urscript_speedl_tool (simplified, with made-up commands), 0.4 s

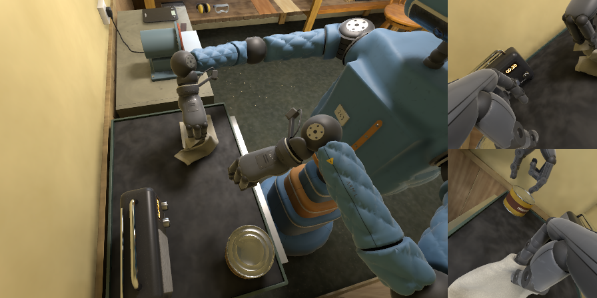R -50 560 402, 4 99 -14, 23 -15 -96, 0, tips 16 29 124, 23 46 123, 6 45 64, -14 43 56. L 79 505 235, -7 100 -1, 97 7 23, 28, tips 17 -16 123, 26 -77 125, 6 -44 75, -13 -41 67. Camera 670, 4 84 54, 100 -4 0

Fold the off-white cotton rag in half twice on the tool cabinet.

right: speedl(in_tool([-0.002, 0.023, 0.021, 0.05, 0.00, 0.00]), a=5)
right: rq_move(255)
right: set_thumb([0.000, 0.000, 0.000])
right: set_index([0.000, 0.000, 0.000])
right: set_middle([0.000, 0.000, 0.000])
right: set_ring([0.000, 0.000, 0.000])
left: speedl(in_tool([0.002, 0.000, 0.000, 0.00, 0.00, 0.00]), a=5)
left: rq_move(180)
left: set_thumb([0.000, 0.000, 0.000])
left: set_index([0.000, 0.000, 0.000])
left: set_middle([0.000, 0.000, 0.000])
left: set_ring([0.000, 0.000, 0.000])
